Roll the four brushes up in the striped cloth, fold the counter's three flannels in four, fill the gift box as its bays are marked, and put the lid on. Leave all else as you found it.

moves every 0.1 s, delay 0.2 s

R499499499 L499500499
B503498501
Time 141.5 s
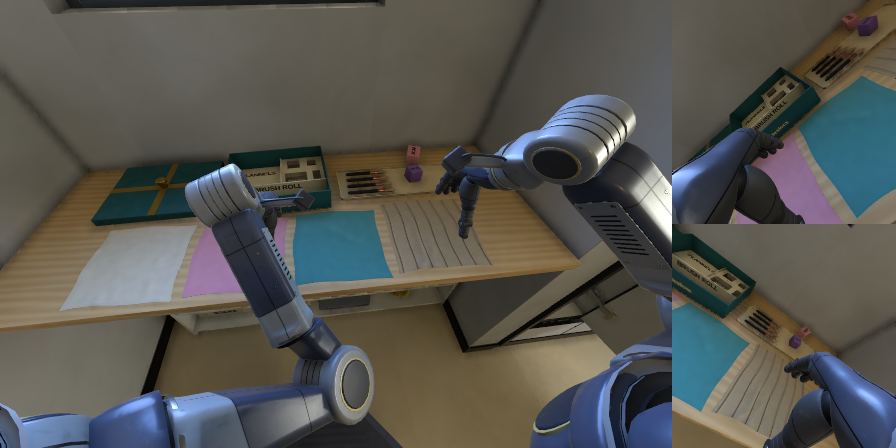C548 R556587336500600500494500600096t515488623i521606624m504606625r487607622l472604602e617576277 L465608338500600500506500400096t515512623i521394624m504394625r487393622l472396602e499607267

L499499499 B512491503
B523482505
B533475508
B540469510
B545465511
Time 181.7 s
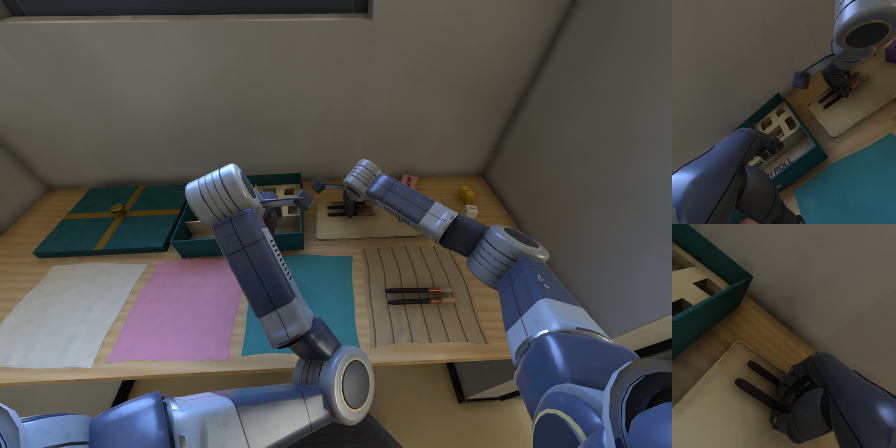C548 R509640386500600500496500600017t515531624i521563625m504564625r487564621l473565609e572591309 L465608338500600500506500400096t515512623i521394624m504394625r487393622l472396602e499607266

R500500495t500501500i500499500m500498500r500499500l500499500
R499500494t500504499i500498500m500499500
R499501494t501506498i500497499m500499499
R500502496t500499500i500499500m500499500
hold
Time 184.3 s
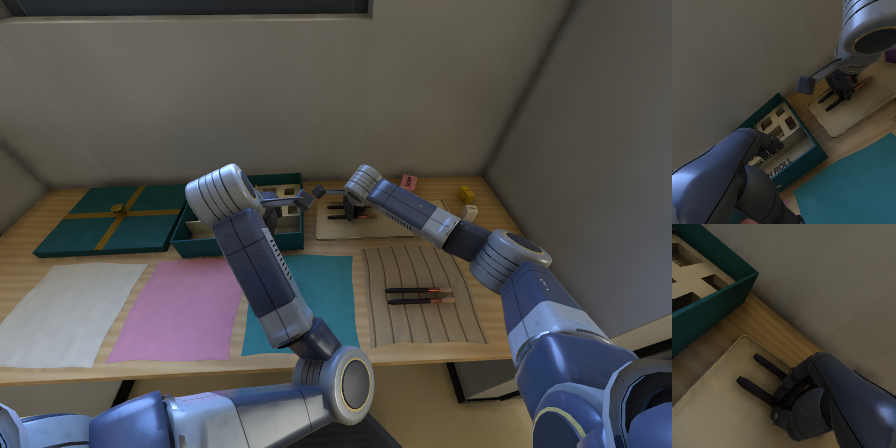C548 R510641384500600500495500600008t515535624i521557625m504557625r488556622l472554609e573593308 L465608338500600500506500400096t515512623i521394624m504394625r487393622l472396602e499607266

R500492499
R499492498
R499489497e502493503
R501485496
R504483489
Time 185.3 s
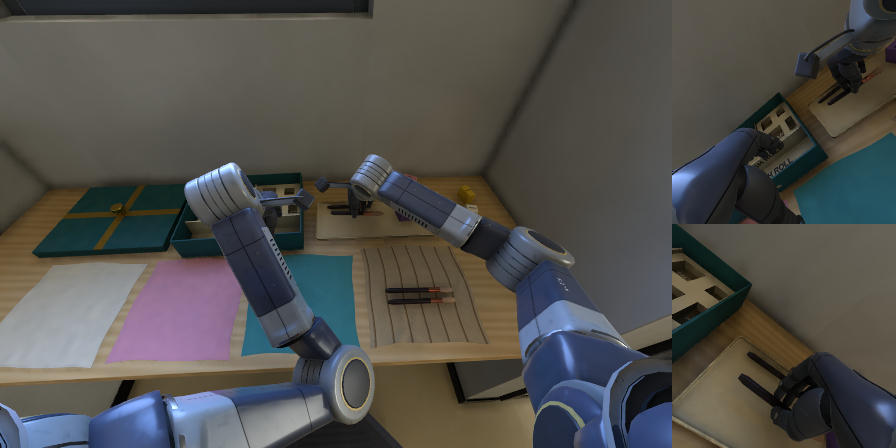C548 R515630373500600500495500600008t516535624i521558626m504557625r488555621l472554609e584592304 L465608338500600500506500400096t515512623i521394624m504394625r487393622l472396602e499606266

R520501463499499500500e524510477
R519500463e524509476
R519500463499499500500e522509474
R519501464e521509472
R520501464500499499500e521507470
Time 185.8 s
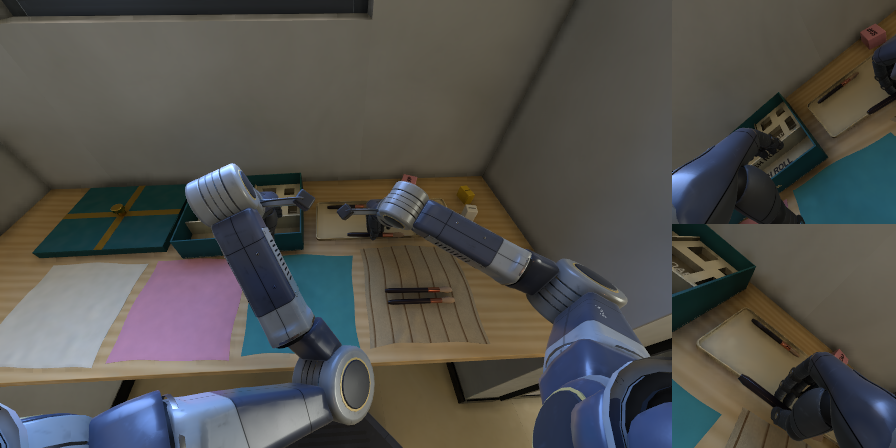C548 R526631353500600500493500600008t515535624i520557625m504557625r488555621l472554609e598597290 L465608338500600500506500400096t515512623i521394624m504394625r487393622l472396602e499607266

R520500463e520506468
R519500463499499500500e519505466
R519501464499499500500e518504464
R520501464e517502460
R518503466499499500500e515501458
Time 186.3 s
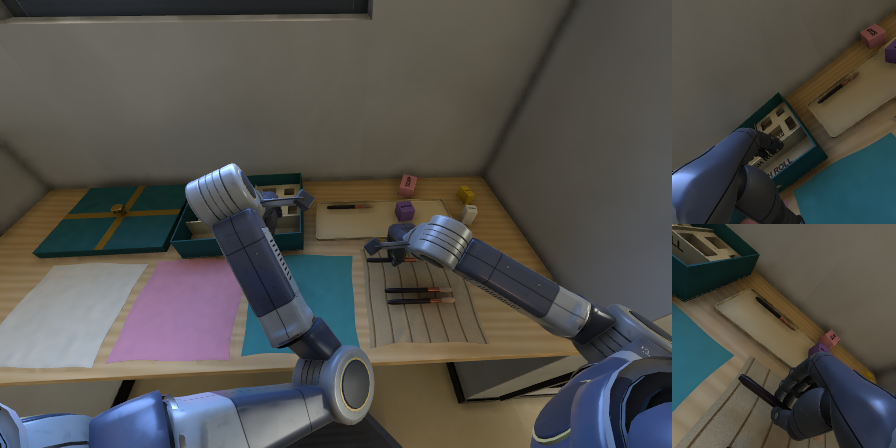C548 R536631335500600501492499600008t515535624i520557625m504557625r488555621l472554609e607601275 L465608338500600500506500400096t515512623i521394624m504394625r487393622l472396602e499607267

R512509474e510501465
R507515483r499500500
R503515490
R500511495
R499506497
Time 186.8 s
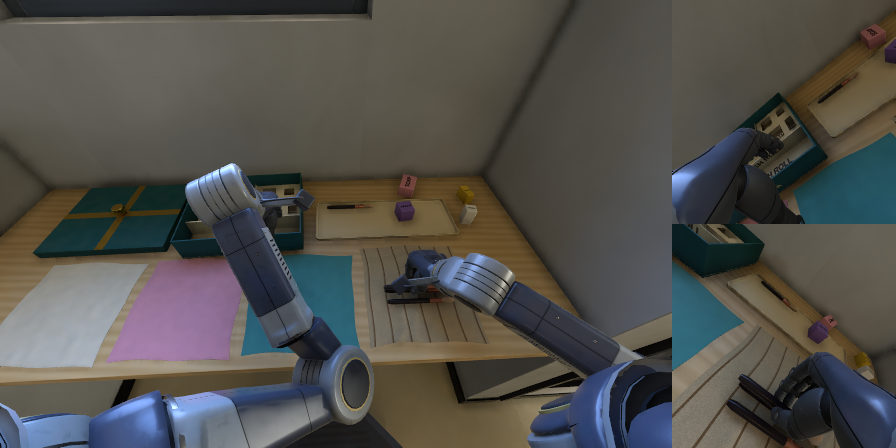C548 R545636320499600500490500600008t515535624i520557625m504557625r487555621l472554609e614602253 L465608339500600500506500400096t515512623i521394624m504394625r487393622l472396602e499607267

hold
hold
hold
hold
hold
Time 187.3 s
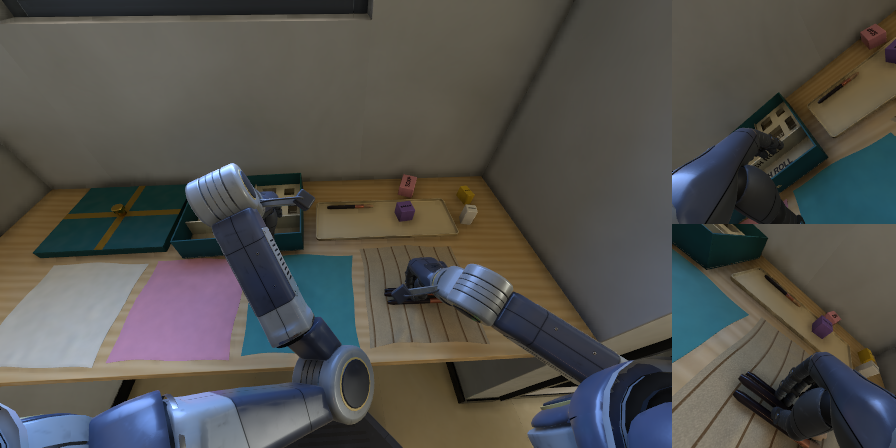C548 R545639319499600500490500600007t515535624i520557625m504557625r487555621l472554609e614603252 L465608338500600500506500400096t515512623i521394624m504394625r487393622l472396602e499607267

hold
R500500500
Rt500506498i500497499
R499500500t500502500i500499500m500499500
Rt500499500i500501500m500501500r500501500l500501500
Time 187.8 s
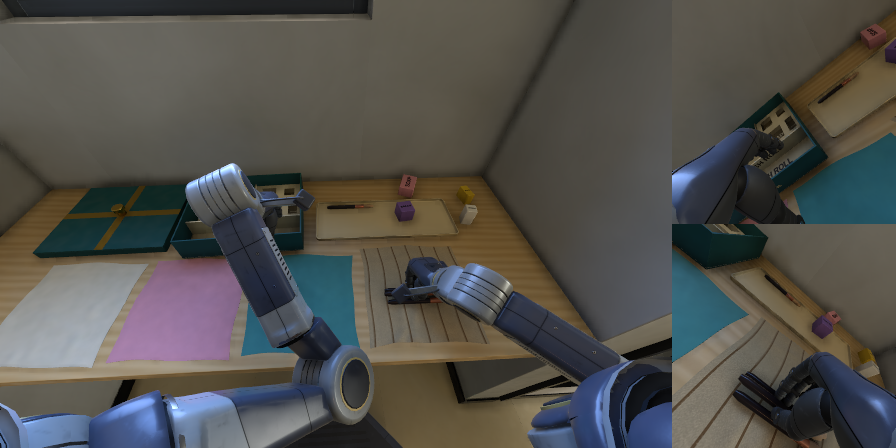C548 R545639319499600500490500600008t515535624i520558625m504557625r487555621l472554609e614603252 L465608338500600500506500400096t515512623i521394624m504394625r487393622l472396602e499607267

Rt500498500i500502500m500502500r500503500l500503500
Rt500497500i500503500m500503500
Rt500498500
Rt500498500r500501500l500501500
hold
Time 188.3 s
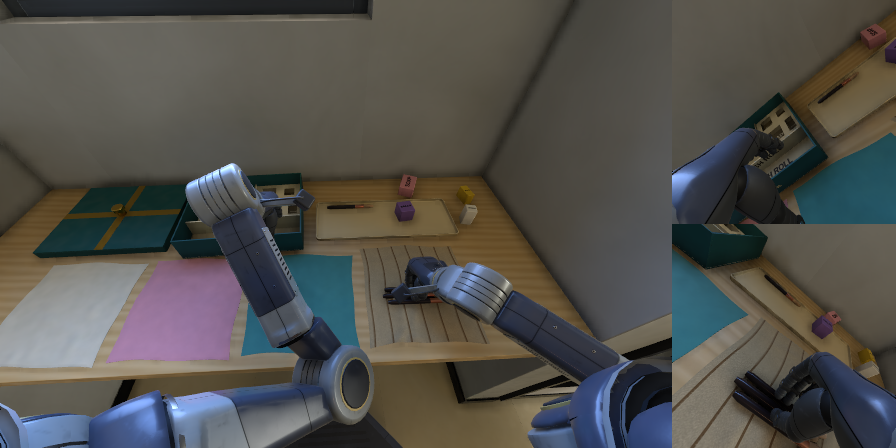C548 R545639319499600500490500600013t515532624i520560625m504560626r487558621l472556609e614603252 L465608339500600500506500400096t515512623i521394624m504394625r487393622l472396602e499607267

hold
Ri500502500
hold
hold
hold
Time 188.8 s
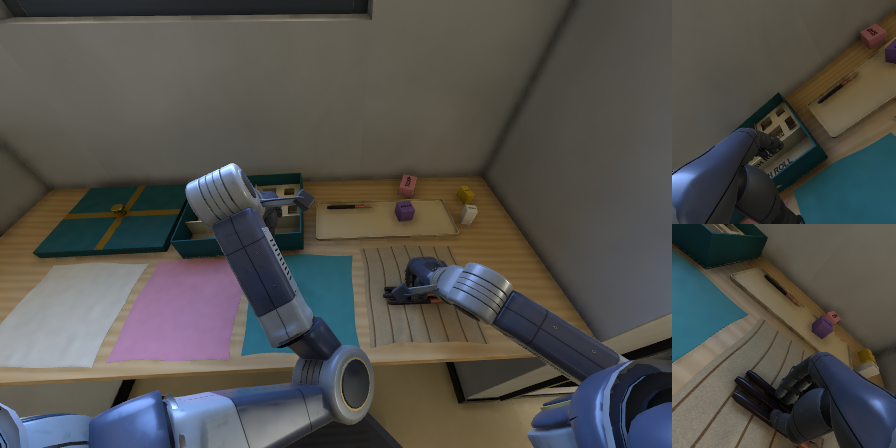C548 R545639319499600500490500600014t515531624i520561625m504560626r487558621l472557609e614603252 L465608339500600500506500400096t515512623i521394624m504394625r487393622l472396602e499607267

hold
hold
R498495500t501497500i500503500m500504500r500506500l500507500
R497489502i500504500l500509500
R496482505t500498500i500503500l501507500
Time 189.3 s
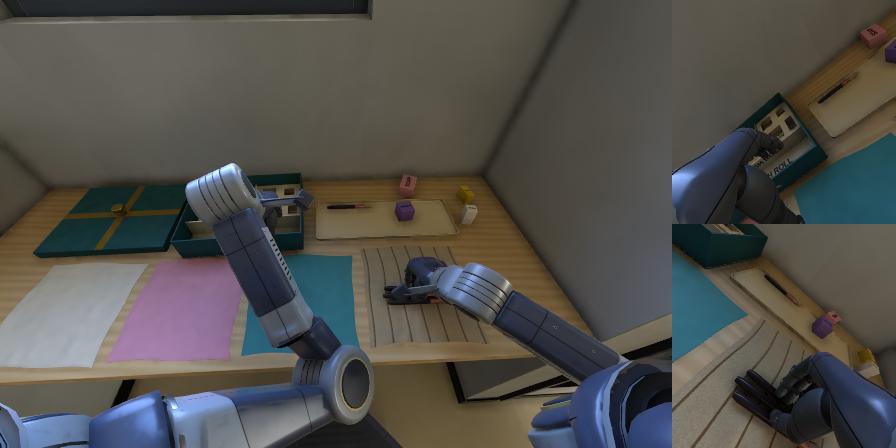C548 R545639319499600499490501600015t515531624i520562625m504561626r487558621l472557609e614603252 L465608339500600500506500400096t515512623i521394624m504394625r487393622l472396602e499607267

R494479509t500501500i501500500l501504500
R489484521
R484490532501501499500t500501500e488496544
R481495537e485494544
R481498538m500499499e483495539
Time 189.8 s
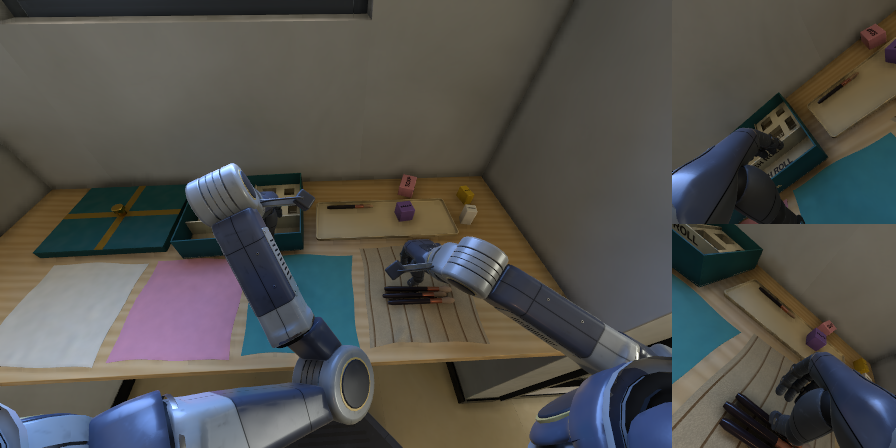C548 R540630329500600500491500600019t515530624i521564625m504564626r487564621l473566609e610601269 L465608339500600500506500400096t515512623i521394624m504394625r487393622l472396602e499607267

R481499538e482495535
R481499538501501500500e481494533
R481499538e480492531
R481500537501501500500e479492528
R481499537501501500500e478491527
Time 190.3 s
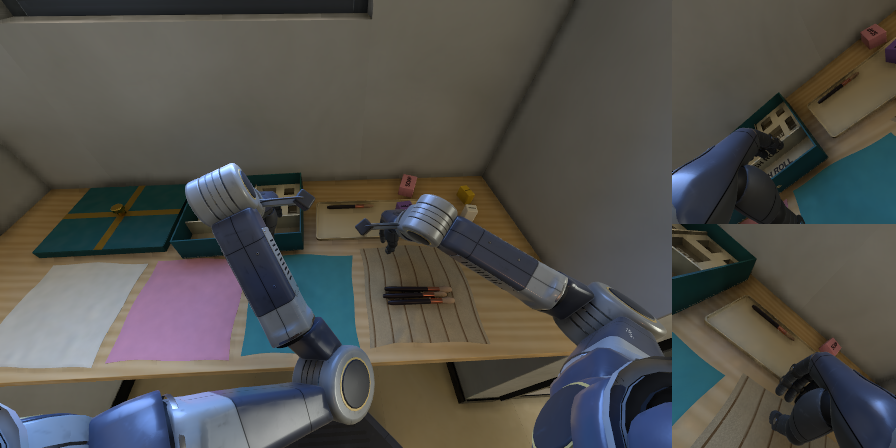C548 R530629351500600500492500600019t515530624i521564625m504563625r487564621l473566609e600597289 L465608338500600500506500400096t515512623i521394624m504394625r487393622l472396602e499607267

R482499538e477490526
R482499538501501500500e475490524
R482499537e474490522
R482499538501501500500e472490521
R481500539e470489520
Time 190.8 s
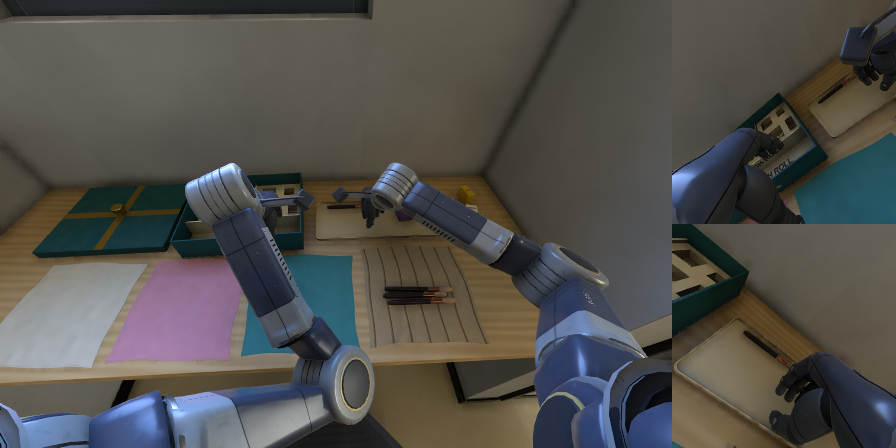C548 R520629372500600500494500600019t515530624i521564625m504563625r487564621l473566609e586591303 L465608338500600500506500400096t515512623i521394624m504394625r487393622l472396602e499607266

R482501538501501500500e469488518
R484503535e469490515
R487510525
R492516516
R496516509
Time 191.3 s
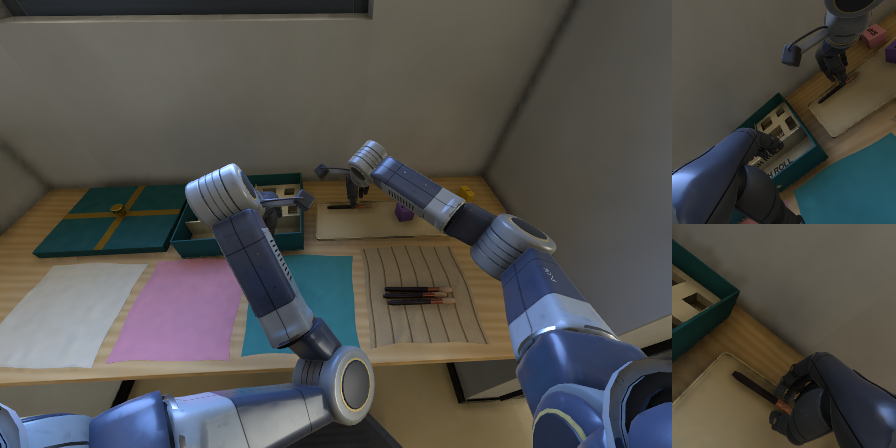C548 R510632391500600499495501600019t515530624i521564625m504563625r487564621l473566609e570586311 L465608338500600500506500400096t515512623i521394624m504394625r487393622l472396602e499607266

R498512504
R500506501
hold
hold
hold
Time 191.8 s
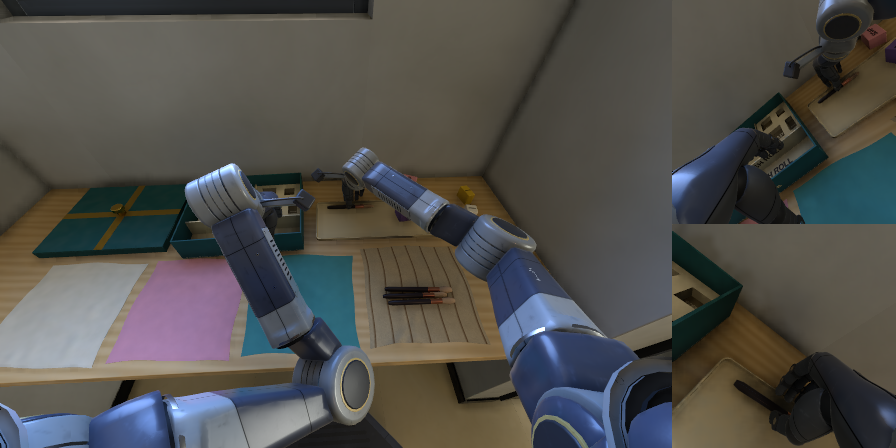C548 R509637395500600500495500600019t515530624i521564625m504563625r487564621l473566609e566588312 L465608338500600500506500400096t515512623i521394624m504394625r487393622l472396602e499607266

R499501499
R499503499m500501500r501499500
R500503498t500505499i499498500m500499500
R500503498t500501500i500499500l500499500
R500503498t500504499i500499500m500499500
R500503497t500500501i500499500m500499500r500499500
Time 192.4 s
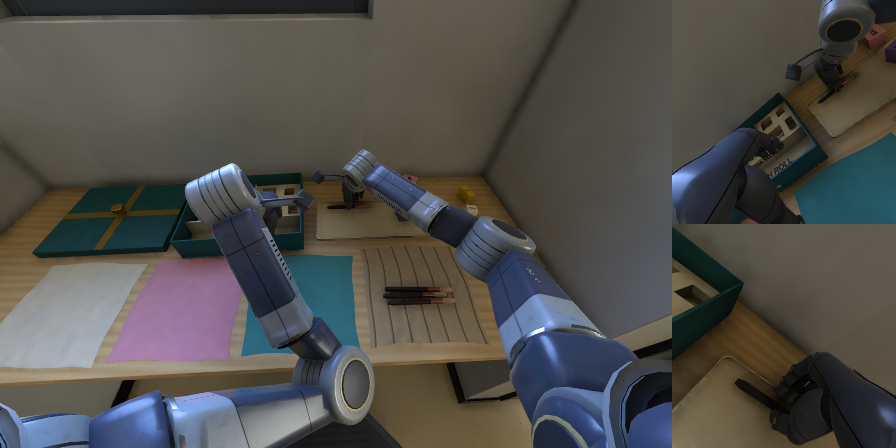C548 R509639394500600500495500600015t515532624i521563625m504563625r488563621l473566609e566589311 L465608338500600500506500400096t515512623i521394624m504394625r487393622l472396602e499607266

R500502496t500502500l500499500
R500502495t500506498i500496499m500499500
R500501496t500499500i500499500
R500501497
Ri500502501
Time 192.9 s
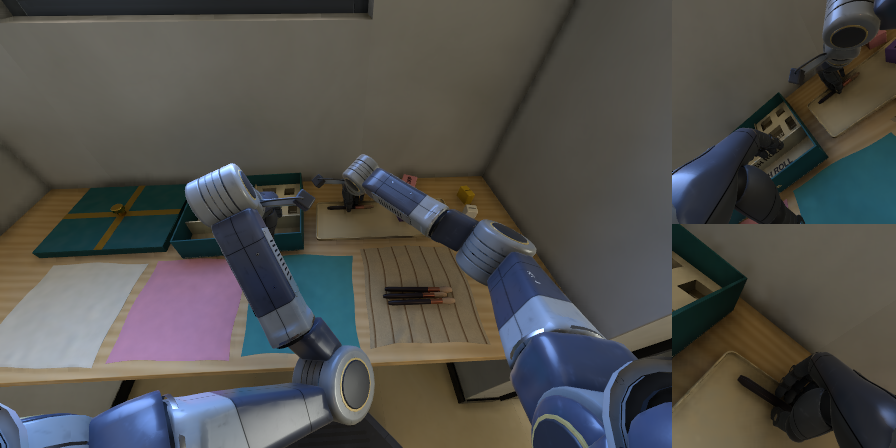C548 R509641393500600500495500600010t515536623i521560625m504562625r488563621l473564609e567590311 L465608338500600500506500400096t515512623i521394624m504394625r487393622l472396602e499607266

Ri500501500
hold
hold
Rt500504500i500496500m500496500r500495500l500495500
hold
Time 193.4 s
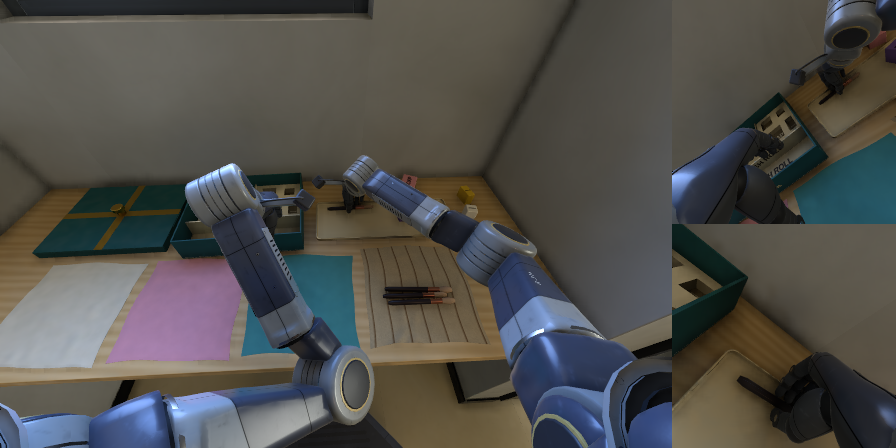C548 R509641393500600500495500600014t515533624i521562625m504562625r488563621l473564609e567590311 L465608338500600500506500400096t515512623i521394624m504394625r487393622l472396602e499607266

Ri500496500m500496500r500495500l500495500
Rt500499500i500495500m500501500r500495500l500495500
Rt500503499i500499500m501500500
Rt500508497i500497498m500499499r500499500
Rt501511497m500498499r500499499
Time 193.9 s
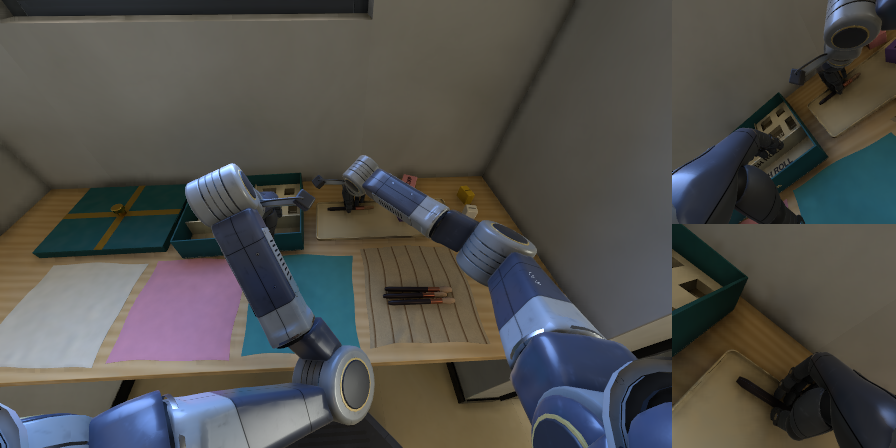C548 R509641393500600500495500600010t515533625i521558626m504559625r488557622l472557609e567590311 L465608338500600500506500400096t515512623i521394624m504394625r487393622l472396602e499607266

hold
Rt500508498i499496499m500498500
hold
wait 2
R500498499
R500496499
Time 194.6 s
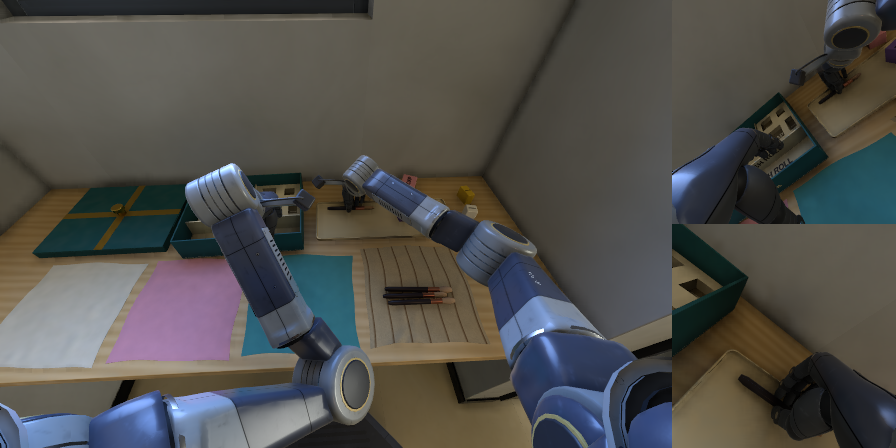C548 R509641393500600500495500600008t515536624i521558625m504559625r488557622l473556609e567590311 L465608338500600500506500400096t515512623i521394624m504394625r487393622l472396602e499607266

R500494499
R499493499
R499493499
R499492498
R500488497
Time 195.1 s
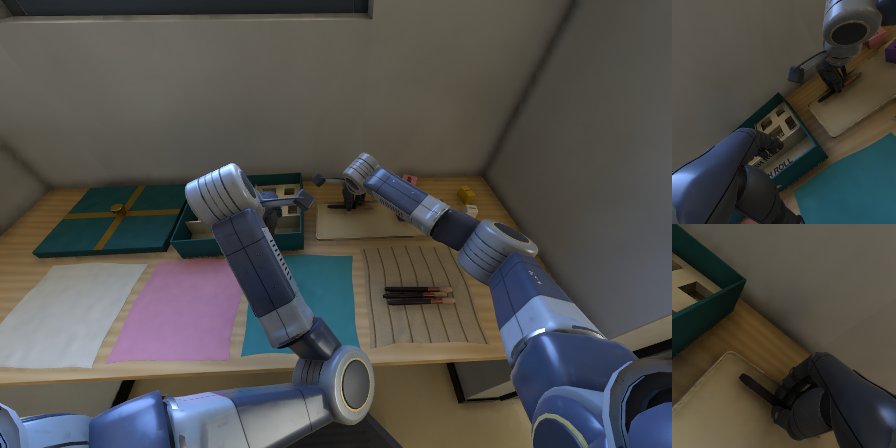C548 R509639393500600500495500600008t515536624i521559625m504559625r488556621l473556609e567589311 L465608338500600500506500400096t515512623i521394624m504394625r487393622l472396602e499607266

R500484495e504492502
R504484488i500495499m500497499e511495499
R509486479e519500495
R514491470e525507489
R517496464e529510484
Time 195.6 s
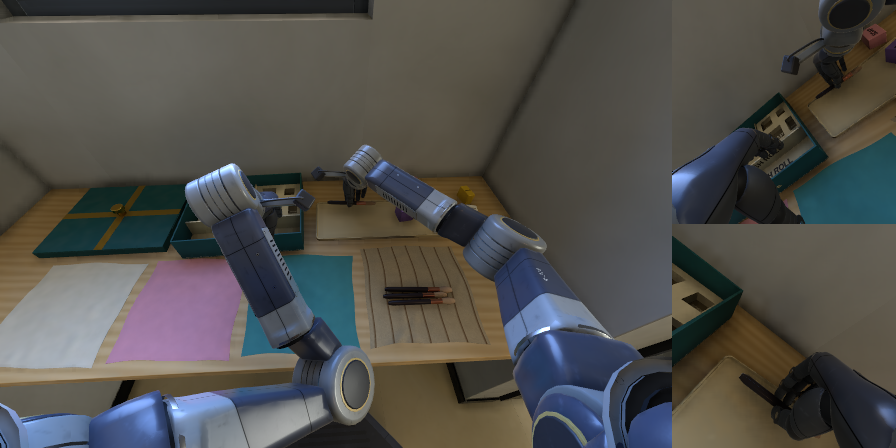C548 R511632389500600501495500600008t515536624i521559626m504558625r488556621l473556609e573587310 L465608338500600500506500400096t515512623i521394624m504394625r487393622l472396602e499607266

R518500462499499500500e529511482
R518501462e528511480
R518500462e526511479
R518500462499499500500e525511477
R518501461e524511475
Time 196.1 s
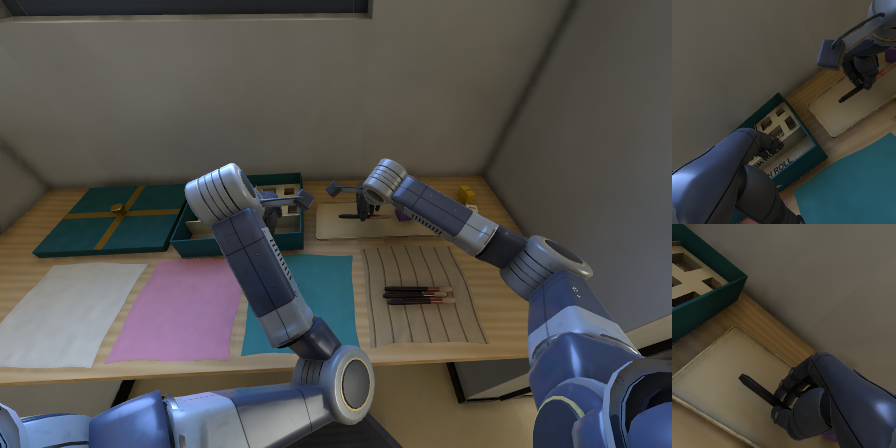C548 R520630370500600501494499600007t515536624i521558626m504558625r488556621l473556609e589594300 L465608338500600500506500400096t515512623i521394624m504394625r487393622l472396602e499607266

R518500461e522510474
R518500462500499500500i500495498m501497498r500501500l500499500e521509473
R518500462e521508471
R518500462e519507470
R517500463499499500500e517506469
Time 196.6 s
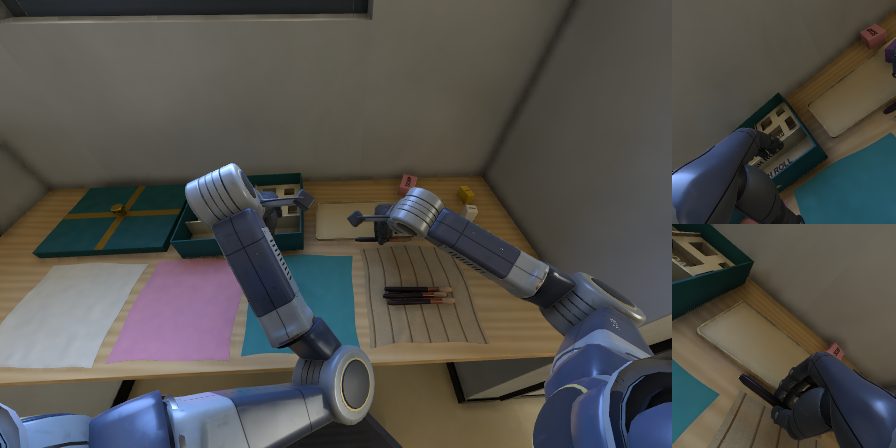C548 R531630349499600501492499600007t515536624i521558625m504558625r488556621l473555609e602599284 L465608338500600500506500400096t515512623i521394624m504394625r487393622l472396602e499607267

R517500463e516505467
R518500462e516504463
R518501462499499499500e515502460
R517503464e513501458
R512509472e509501463
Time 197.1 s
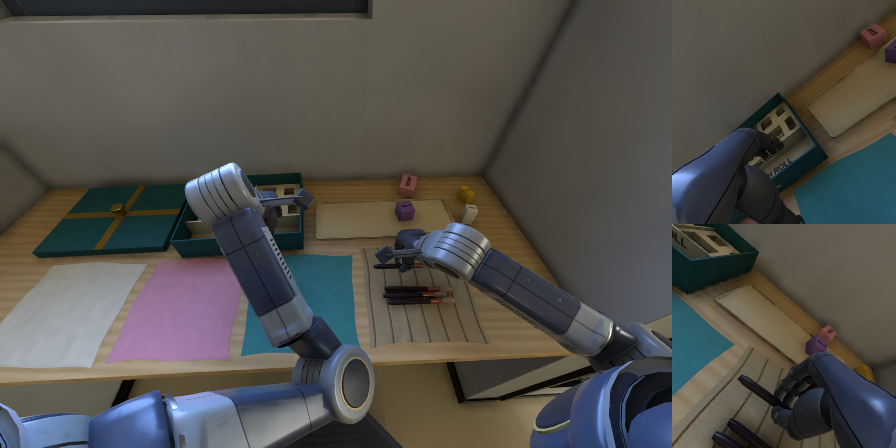C548 R542631328499600500491499600007t515536624i521558625m504558625r488557621l473555609e612602263 L465608338500600500506500400096t515512623i521394624m504394625r487393622l472396602e499606267

R506515482
R502515491
R500512495
R500506497
hold
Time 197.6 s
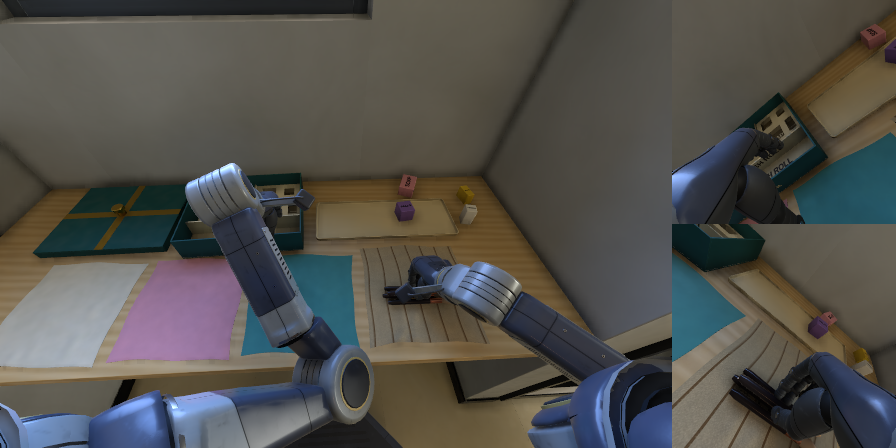C548 R546637318500600500491500600007t515536624i521558625m504558625r488557621l473555609e614603249 L465608339500600500506500400096t515512623i521394624m504394625r487393622l472396602e499607267

hold
hold
R499500500
Rt500506499i500496499m500498500
R499500500t500502500i500499500m500499500
Rt500499500i500501500m500501500r500501500l500501500
